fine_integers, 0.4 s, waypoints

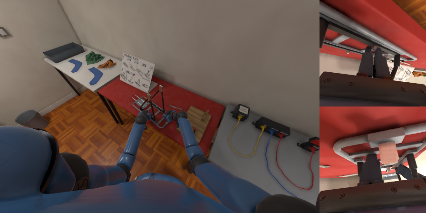R 615 59 24, 38 59 -71, -84 55 0, 0. L 613 208 36, 75 4 -67, -5 100 0, 9. Base. Camera 102 12 805, 61 10 -78, 17 -99 0
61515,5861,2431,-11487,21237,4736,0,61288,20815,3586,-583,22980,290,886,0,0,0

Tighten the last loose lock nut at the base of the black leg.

61498,5926,1710,-11521,21334,4737,40,61355,20816,3362,3276,22901,-1457,0,-1,-1,-3
